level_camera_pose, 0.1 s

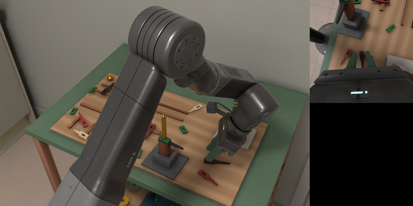R 126 783 666, -46 88 9, 19 0 98, 28. Base. Camera 1655, -3 66 75, 100 4 0
R532696416454588509519500598028 B500500500

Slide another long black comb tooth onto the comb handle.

R531698416
